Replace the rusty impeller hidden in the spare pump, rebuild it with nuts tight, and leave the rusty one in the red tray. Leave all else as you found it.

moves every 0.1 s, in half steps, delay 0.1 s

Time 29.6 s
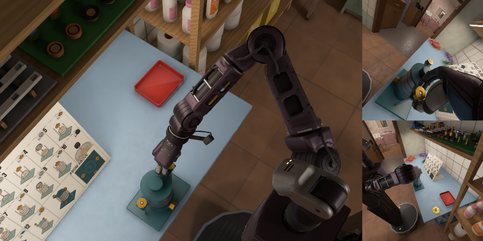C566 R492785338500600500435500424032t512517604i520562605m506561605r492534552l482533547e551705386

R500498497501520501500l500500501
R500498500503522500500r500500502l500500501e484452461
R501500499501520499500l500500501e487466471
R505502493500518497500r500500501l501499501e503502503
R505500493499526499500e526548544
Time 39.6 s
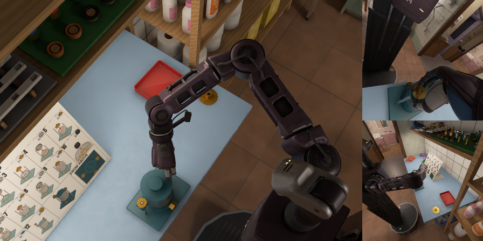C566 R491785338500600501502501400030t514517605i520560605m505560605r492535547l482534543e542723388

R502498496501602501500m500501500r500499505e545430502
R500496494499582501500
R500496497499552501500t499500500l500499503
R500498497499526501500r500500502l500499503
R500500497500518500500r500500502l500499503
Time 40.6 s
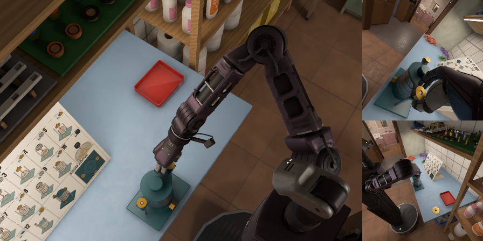C566 R492785338500600500428500431032t513517605i520561605m505561605r492533555l482532550e550700383

R499498499501518501500e486464467
R503498497500516500500e495480483
R503500497499516499500e500494497
R502502496499528499500e521542538
R499500496500548500500
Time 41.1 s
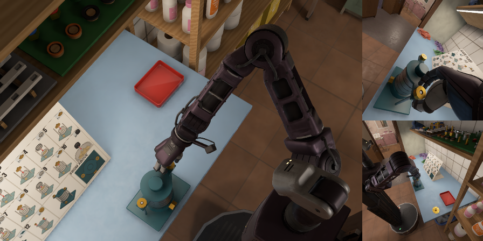C566 R492785338501600500418501443032t513517605i520561605m505561605r492533555l482532550e548693378

R497498500501562501500e527584559
R499496501501574501500
R497498497501588501500
R499498496501576501500e464524492
R499500496501542501500
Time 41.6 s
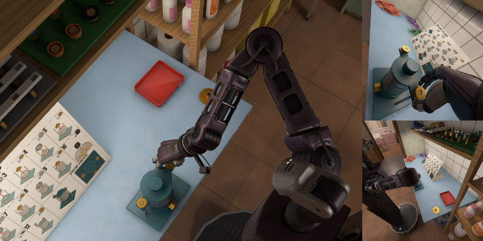C566 R492785338500600500400500501032t513517605i520561605m505561605r492533555l482532550e550710388

hold
hold
R501500499
Rt500506500i500495500m500495500
hold
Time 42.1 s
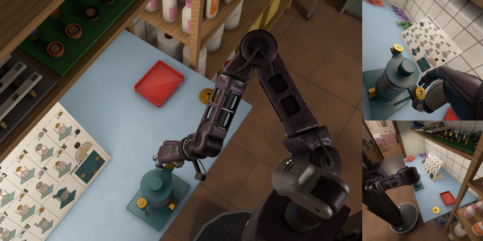C566 R492785338500600501401500512032t513517605i520561605m505561605r492533555l482532550e547711387

Ri500495500m500495500
Rt500500499i500495500m500495500
Ri500495500m500494500
R499500499500498500500t500503499i499499499m500499499
R501500499500488500500t500510498i499499499m500498498
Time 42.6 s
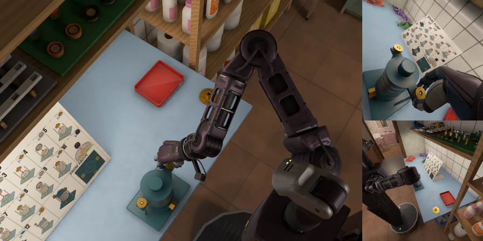C566 R491785338500600501401500512023t513519604i521554606m505555606r492533555l482532550e547711387

R501500499499456499500t501515497i499497499m500496498r500500498l501500498
R501500499499424499500t501516497i499494499m500494498e536476508
R500500497500418500500r500500497
R500500497500424500500t500513497i499492498m500493497l501500498
R500500494499434499500r500500498
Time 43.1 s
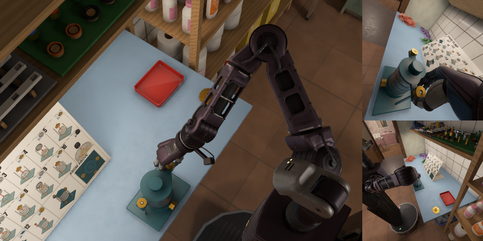C566 R492785338501600500407501463021t514522604i520556606m505556605r492533553l483532548e552707388

R497500500501452501500r500500498l500500498e474436448
R496498498503470503500
R499498499500478500500i499494498m500494498r500500498l500500498
R499500499499478499500
R499500499500478500500
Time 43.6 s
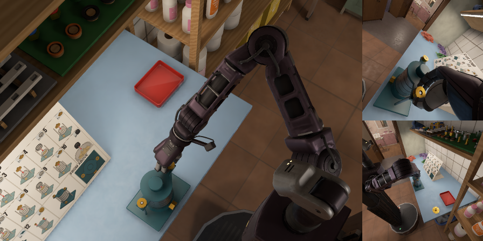C566 R492785338500600500425501434021t514521605i520555605m505555605r492533550l482532545e550699383

R500500497500478500500t498514496r500501498l500501499e515556532
R500500497500478500500
R499500499500478500500e509552522
R499498499500478500500
R499498499500468500500
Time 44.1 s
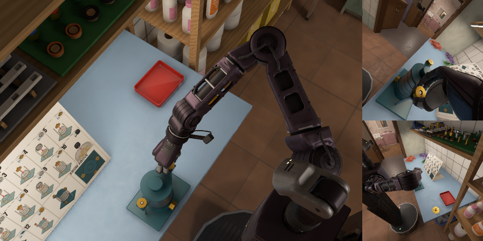C566 R492785338500600500439500421021t513522605i520555605m505555605r492534548l482533544e554713391

R499500499500438500500
R499500499500412500500e462560497
R499500499500400500500
R497500497500398500500e432526470
R499498496500398500500e430508461
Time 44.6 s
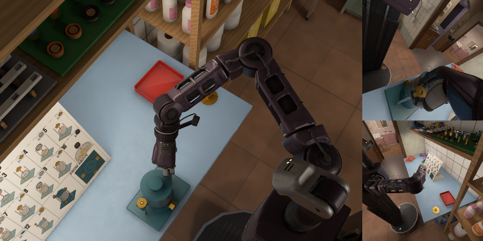C566 R492785338500600500499500400021t513522604i520556605m505556605r492534548l482533544e548726391

R499498496500412500500e434488457
R499498499501448499500
hold
R500498497
hold
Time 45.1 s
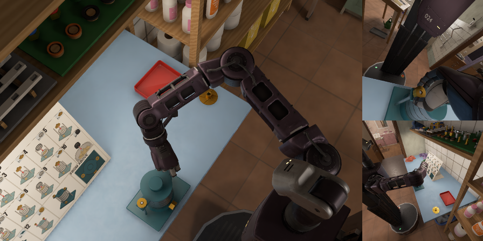C566 R492785338500600500547500412021t513522604i520556605m505556605r492534548l482533544e536726384

hold
Rt498512497i499492498r500501499l500501499
R500500497500500500500
Re504514504
Re501524504
Rt499508498i499496499m500496499r500501500e501528504
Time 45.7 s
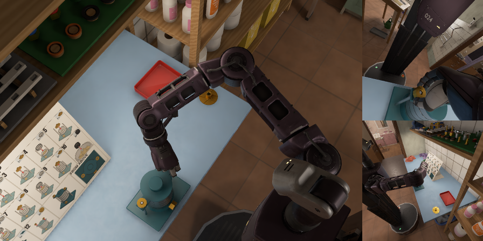C566 R492785338500600500547500412021t513522604i521555605m505556605r492535547l482534543e536727384

R499500499500502500500t500501500i500499500m500499500r499500500
R500500497500518500500t500498500i500502500m500502500r500499500
R500500497501554501500t500496500i500504500m500504500r500499500
R499500499501586501500t500496500i500505500m500505500e558486534
R501498499500600500500
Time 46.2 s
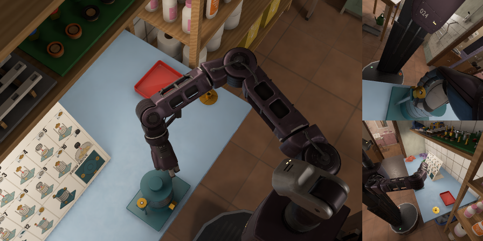C566 R492785338500600500532500405025t512520605i521558605m505558605r492534547l482534543e540730387

R503498497500602500500r500500503l500499502e565464528
R502498496500602500500i499501500r500499503l500499505
R499498496499596501500r500500506l500499504e541432504
R499498496499580501500r500500504
R502498496499566501500r500500503l500500501
